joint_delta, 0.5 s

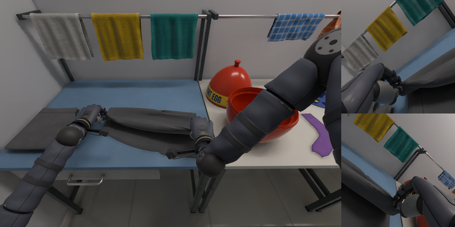R joints 115 11 -146 129 -163 87 -33, 527 -91 882, 57 -1 -82, 82 -2 57, 0, tips 15 44 123, 19 59 126, 4 58 126, -12 51 122, -28 52 109. L joints 15 38 -13 105 11 -41 31, 640 319 850, 59 0 -81, -81 0 -59, 0, tips 16 -46 121, 22 -60 126, 3 -57 125, -12 -52 122, -28 -54 109. Torso joints 610. Base. Head 0 42. Camera 134 0 1328, 74 0 -67, 0 -100 0

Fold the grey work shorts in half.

R376492560489517663484500t504529485i500478491m500489495r500500499l500500500 L422445549497399621517500t504477487i499522491m501509496r500500500l500500500 B500500500
